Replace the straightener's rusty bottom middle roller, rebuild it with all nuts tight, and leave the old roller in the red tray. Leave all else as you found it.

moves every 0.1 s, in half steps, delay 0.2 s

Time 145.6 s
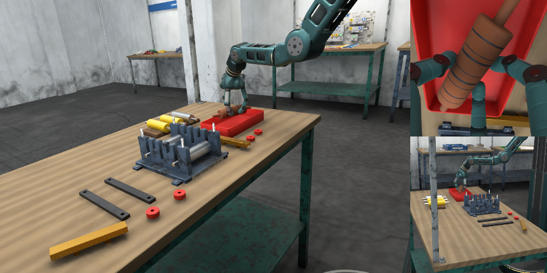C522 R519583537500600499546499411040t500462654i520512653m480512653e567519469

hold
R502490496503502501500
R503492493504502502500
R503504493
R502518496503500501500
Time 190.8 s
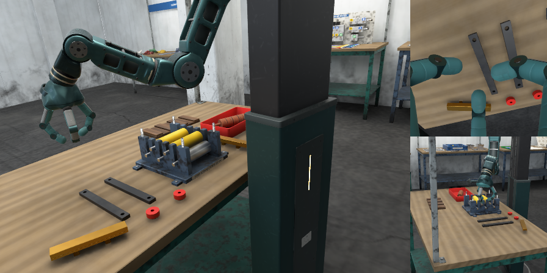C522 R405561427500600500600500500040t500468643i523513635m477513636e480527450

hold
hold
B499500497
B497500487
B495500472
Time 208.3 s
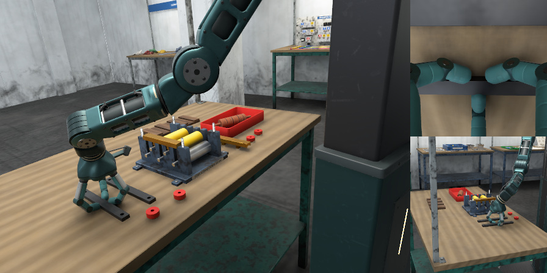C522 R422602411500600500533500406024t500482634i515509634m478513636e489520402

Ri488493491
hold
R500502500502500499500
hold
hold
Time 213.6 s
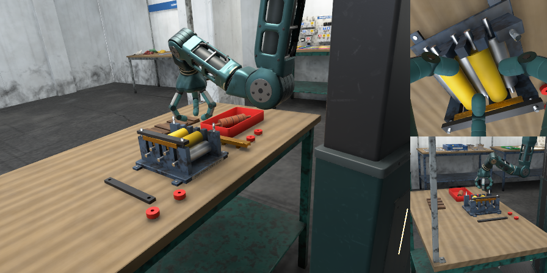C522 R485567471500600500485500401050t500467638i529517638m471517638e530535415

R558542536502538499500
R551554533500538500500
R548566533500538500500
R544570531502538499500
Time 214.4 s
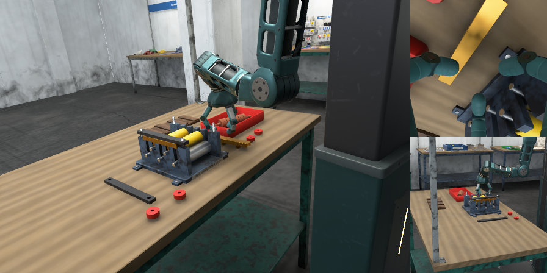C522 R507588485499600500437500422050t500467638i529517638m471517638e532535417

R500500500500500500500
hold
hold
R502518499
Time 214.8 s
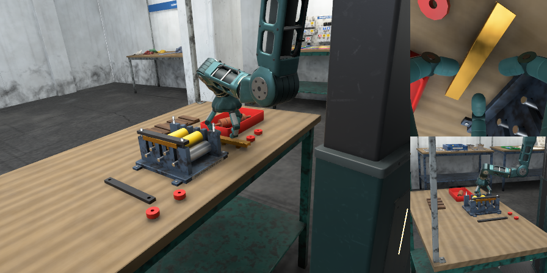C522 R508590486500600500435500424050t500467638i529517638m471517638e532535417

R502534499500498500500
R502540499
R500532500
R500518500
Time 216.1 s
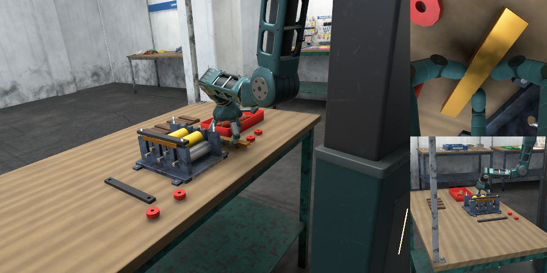C522 R509598486500600500436500424031t500474638i520512637m480512637e533535417

Rt500519490i491494490m509494490
Rt500518490i488492490m512492490
Ri488492491m511492491
Rt500517491i489492491m511492491
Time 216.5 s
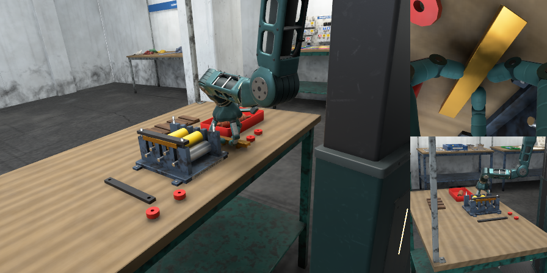C522 R509598486500600500436500424027t500474637i517510635m483510635e533535417

Rt500517490i489492491m510492491
Ri490492491m510492491
Ri490492491m510492492
Ri490492491m510492492
R500496500i490491491m510492492
R499480498i490491491m509492491
R493458497i490491491m509491491
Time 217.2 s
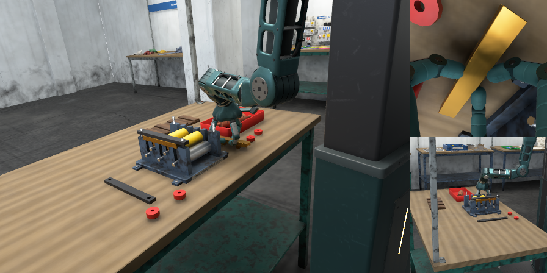C522 R509598486500600500436500424026t500474638i517510635m483510635e533535417

R477432494t500517489i491491491m509491491
R458414487i491491491m509491492
R446410483i491490491m509491492
R439414481i491490491m509491492
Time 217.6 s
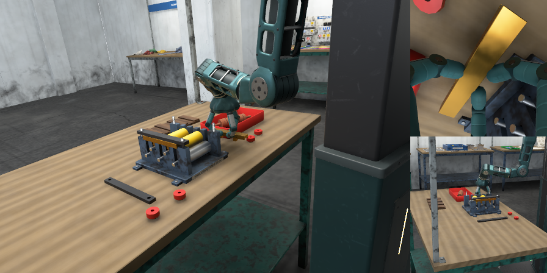C522 R506588485500600500436500424026t500474637i516510635m483510635e532535417

R431422479i491490491m508491492
R422432477i491490492m508490492
R415450473i492490492m508490492
R413470474498502501500i492490492m508490492
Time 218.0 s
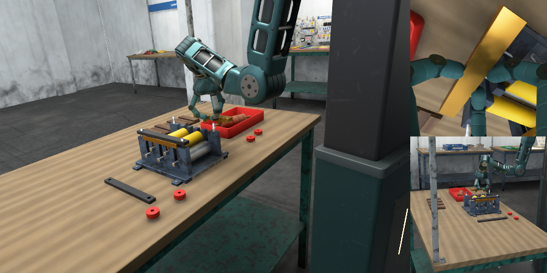C522 R490570480500600501436500424026t500474637i516510635m483510635e524533422

R439504481i492490492m508490493
R473528492i492490492m508490493
R496526498i492490492m507490493
R502510499i492490492m507490492
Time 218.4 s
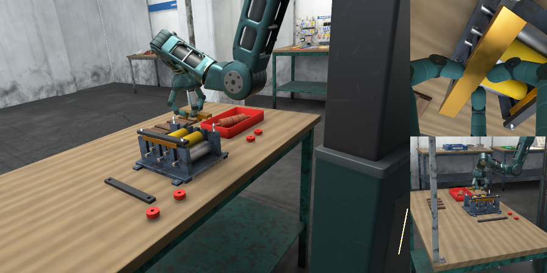C522 R477570476500600500435500424026t500474637i516510635m483510635e516531424

Ri493490492m507490492
R502498499t500518489i493489493m507490493
Ri493489493m507490493
R501496502499500503500i493489493m506490493
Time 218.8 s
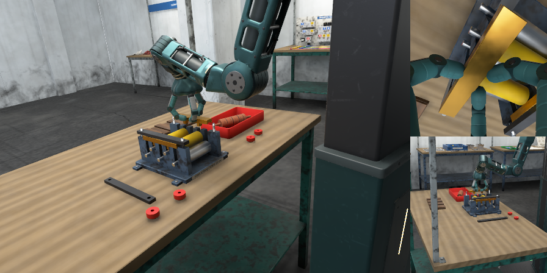C522 R478571476499600500435499424026t500474637i516510635m483510635e517531424

R503498501498500504500t500518488i493489492m506490493
R503506501498500504500i493489492m506490493
R503516501i494489492m506490493
R500520500i494489492m506490493
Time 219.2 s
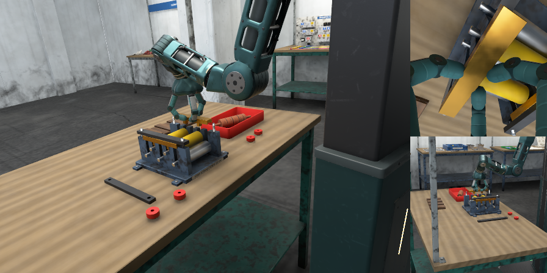C522 R478572476497600498435497424026t500474637i516510635m483510636e518531424

R500520500i494489493m506490493
R500520500i494489493m505490494
R500518500i494489493m505489494
Ri494489493m505489494
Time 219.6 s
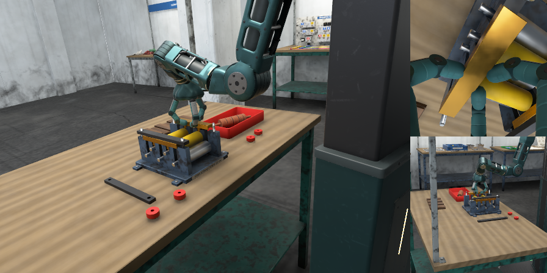C522 R478577476497600498435497424026t500474637i516510635m483510636e518532423

Ri495489493m505489494
Ri495489493m505489494
Rt500518488i495489493m505489494
R500502500t500514491i496491495m504492495
Rt500505498i499497499m501497499
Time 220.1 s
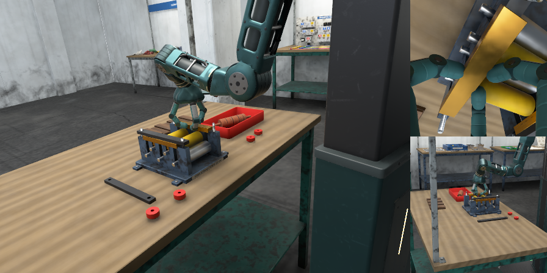C522 R478578476497600498435497424026t500474637i516510635m483510636e519532423

R502500499500498500500t500499500i501500500m499500500
Rt500499500i501501500m499501500
R500500500500500500500t500498500i502501500m498501500
R500498500t500498500i503502500m497502500
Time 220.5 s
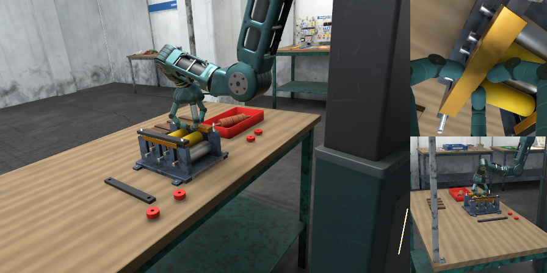C522 R478578476497600499436497424029t500472637i517510636m483510636e519532423

R500492500t500495500i507504500m493504500
R500474500500498500500t500492502i510506500m490506500
R494456494500494500500t500496501
R471458467500484500500t500500499i505503501m495503501
R445474436500472500500
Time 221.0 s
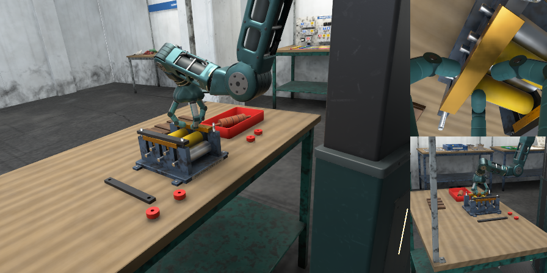C522 R478576476497600499436497423041t500467638i523513636m477513636e519532423

R432486420501464497500
R431492418501462497500
R435496423500460500500t500501500
R438498426500460500500
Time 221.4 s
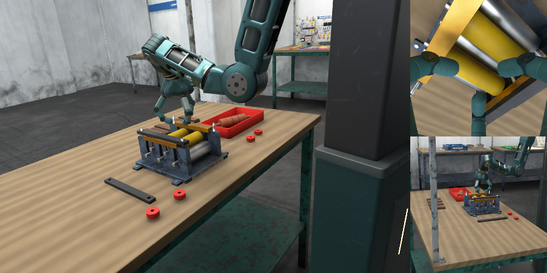C522 R467569464498600499453498412048t500467637i528516636m472516637e515531419

R441498429500460500500
R440502432500460500500
R444514434500462500500
R446528437500462500500
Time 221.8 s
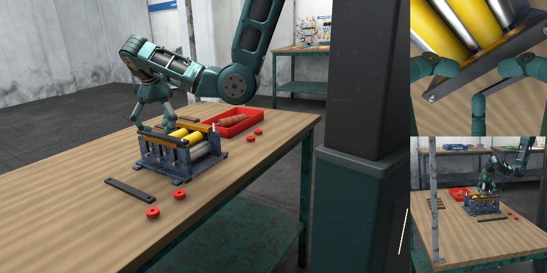C522 R455569450499600499477499403048t500468637i528516636m472516637e512531415

R452552446500462500500
R459572453500462500500
R464586457498462501500
R465588458499462503500
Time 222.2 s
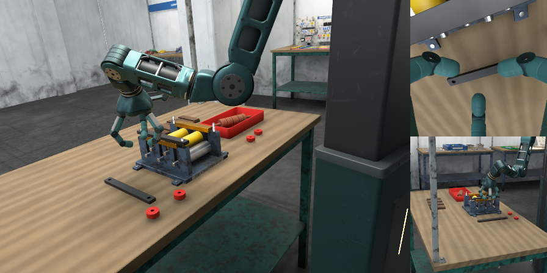C522 R444575437500600500504500400048t500468637i528516636m472516637e509530411

R469576465501470502500
R478558474501480502500
R488532486499490503500
R498512497
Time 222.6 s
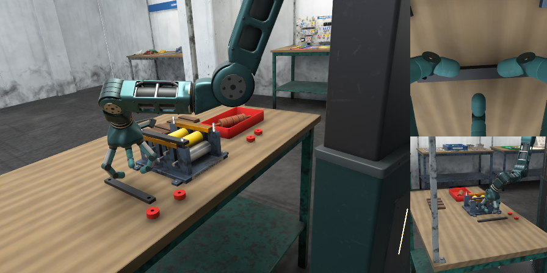C522 R436593428501600500531500405048t500468637i528516636m472516637e507530408

hold
R501500502500500500500
hold
hold
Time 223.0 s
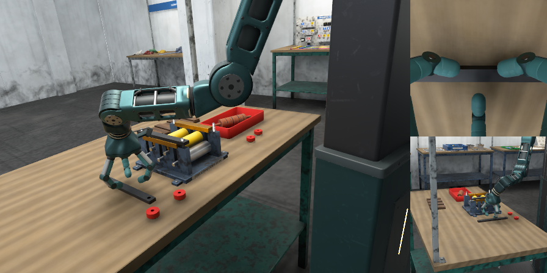C522 R435596427500600500534500406048t500468637i528516636m472516637e507530408

R498514501
R498528501
R500532500
R500526500
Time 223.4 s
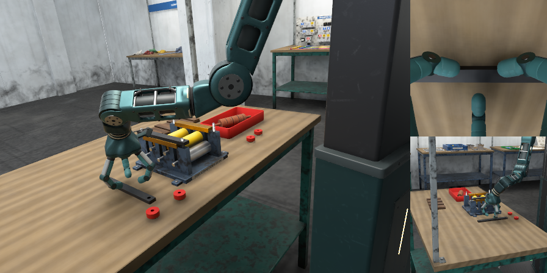C522 R435598427500600500534500406048t500468637i528516636m472516637e506529408

R500514500
hold
hold
hold
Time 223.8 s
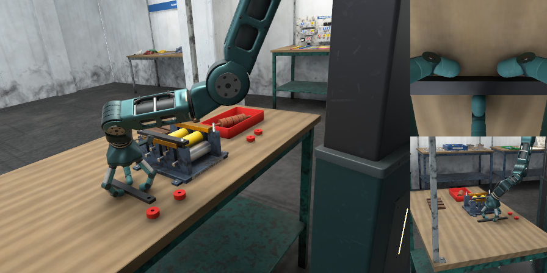C522 R435602427500600500534500406048t500468637i528516636m472516636e505529408

R500502500
hold
R500504500
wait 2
Rt500502500i498499500m502499500
Rt500508500i493496500m507496500
Rt500511500i490494500m510494500
Rt500511500i490494500m510494500
Rt500510500i490494500m499501500
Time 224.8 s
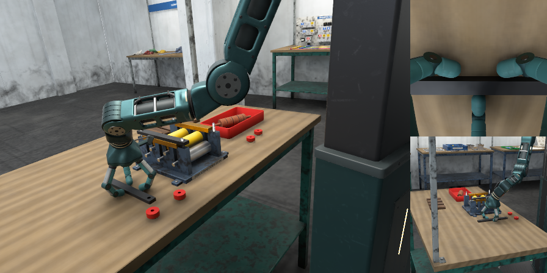C522 R435602427500600500534500406039t500472636i525514636m475514636e505529408

Rt500509500i499500500
Rt500498498i498499498m504498498
Rt500499496i493496494m514492493
Rt500502495i487492490m520488489
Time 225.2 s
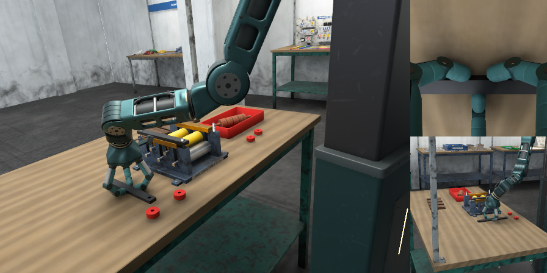C522 R435602427500600500534500406026t500483637i517510636m476514636e505529408

Rt500508495i485491489m520489488
Rt500508495m519489489
hold
hold
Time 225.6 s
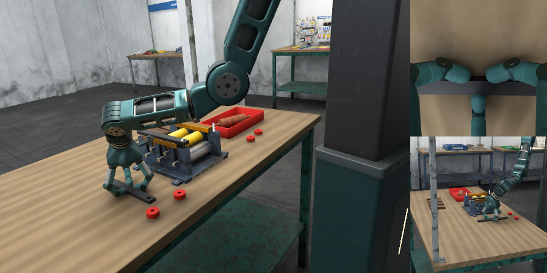C522 R435603427500600500534500406025t500481634i516509635m478513636e505529408

Rt500505496
hold
Rm520488487
hold
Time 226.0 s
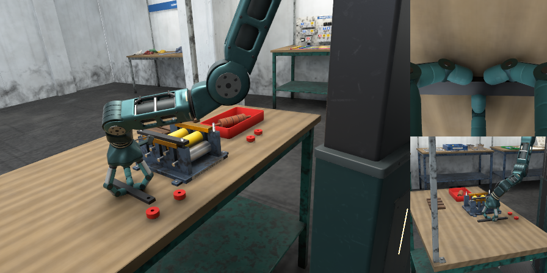C522 R435602427500600500534500406022t500483633i514508634m477513636e505529408

R499498498
R500480500
R502458503
R511428517
R527410530
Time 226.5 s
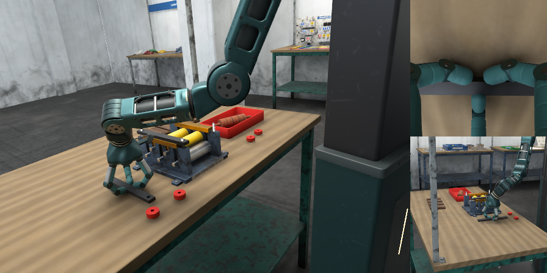C522 R435600427500600500534500406022t500483633i514508634m477513637e506529408

R539406544
R544412552
R547418555
R549422559
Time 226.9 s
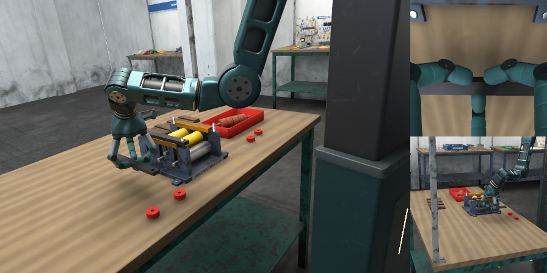C522 R441583434500600500534500406022t500484633i513508634m477513637e512531410

R556440566
R562460574500498500500
R568482580
R569494582
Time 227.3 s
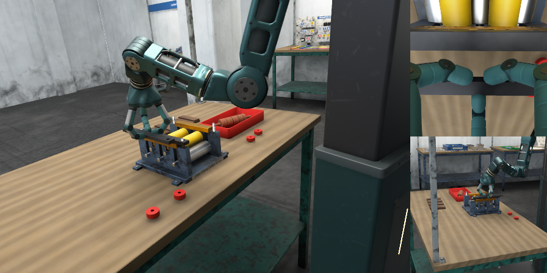C522 R453568448500600500535500406022t500484633i513508634m477513637e519533413

R572500582
R569500582
R569500582502498499500
R568502580
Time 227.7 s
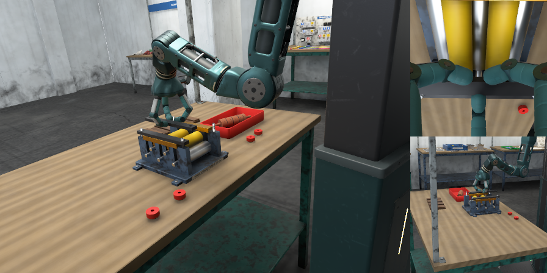C522 R468568466500600499535499406022t500484633i513508634m477513637e526534416

R558506565
R541508547
R520506523
R506500506
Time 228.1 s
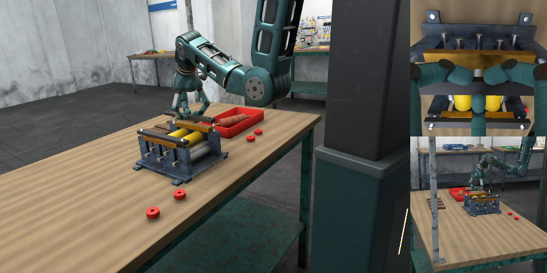C522 R480569479500600500536500407022t500484633i513508634m477513637e529534418

hold
hold
R500498500
hold
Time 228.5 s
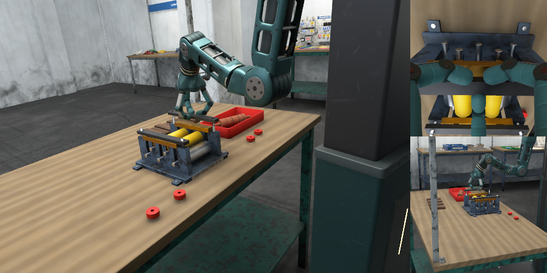C522 R481570480500600500536500407022t500484633i513508634m477513637e529535418

hold
hold
R500502500500502500500
R500510500
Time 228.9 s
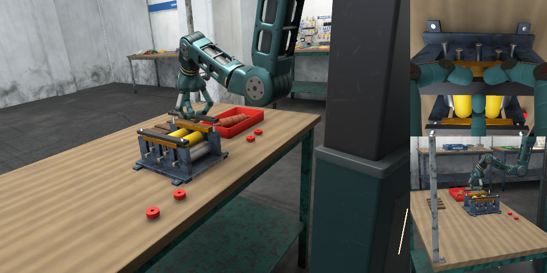C522 R481570480500600500536500407022t500484633i513508634m477513637e529534418

R500516500
R501518497
R502518499
R500516500
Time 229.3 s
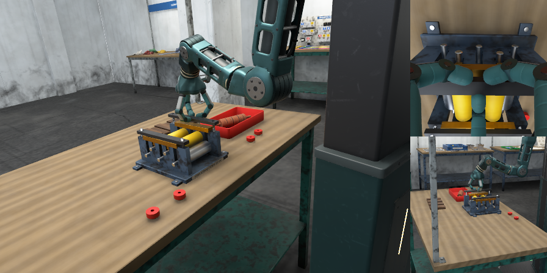C522 R481573480500600500535500406022t500484633i513508634m477513637e529535417

R500510500
hold
hold
R500502500t500502498i491495493m518490489
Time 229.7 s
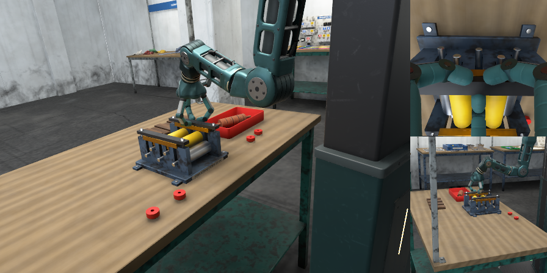C522 R481575480500600500535500406022t500484633i513508634m477513637e530535417

Rt500495501i500500498m509495495
Rt500486505i511506503m498501500
Rt500484505i515509503m494503501
R500500500t500487504i516509504m493504502
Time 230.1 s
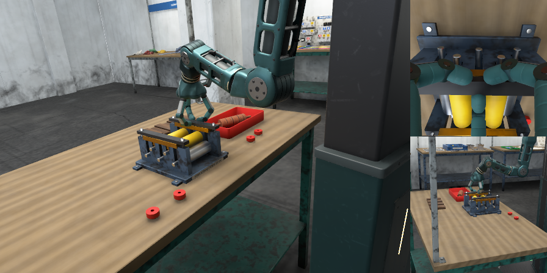C522 R481575480500600500536500407026t500479634i515509634m477513636e530535417

R501494502t500494501i509505502m493504501
R500484500m497501501
R500474500
R500470500m501499500
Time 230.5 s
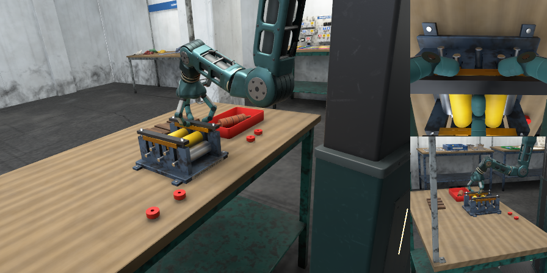C522 R481574480500600500535500406051t500466638i529517638m470517638e530535417

R500472500
R502484499
R500494500
hold
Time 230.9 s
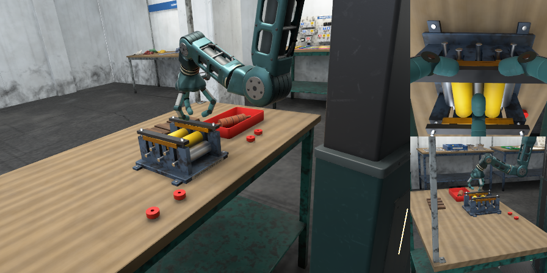C522 R481569480500600500535500406050t500467637i529517638m471517638e529534418

hold
Rt500498502i501501502m498501502
Rt500487510i511506510m489506510
Rt500469516i527515516m473516516
Rt500457513i537522513m462522513
Ri533519505m467519505
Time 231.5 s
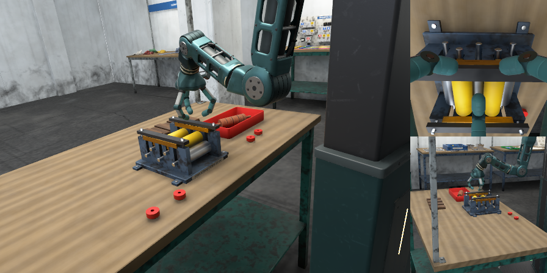C522 R481569480500600500535500406057t500463641i532518641m468518641e529534418

Rt500478499
hold
hold
hold
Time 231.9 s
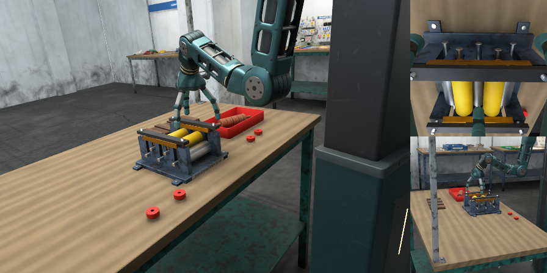C522 R481569480500600500535500406148t500419653i572541653m429541653e528534418

hold
R511484505500504500500t500509500i497498500m503498500
R525470512500508500500t500513500i492495500m508496500
R552474528500514500500t500512500i490494500m510494500
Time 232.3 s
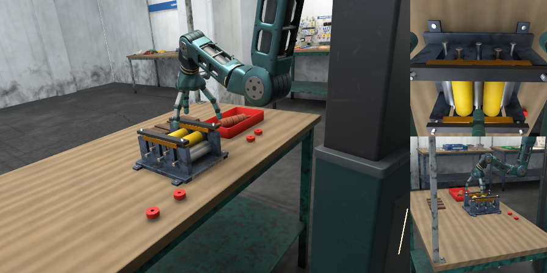C522 R481569480500600500535500406148t500416652i573542653m428542653e528534418

R578490542500520500500t500508500i491495500m509495500
R594502548500526500500t500505500i491495499m509495499
R594510548500528500500t500504500i491495500m509495500
R592522547500530500500t500504500i490494500m509495500
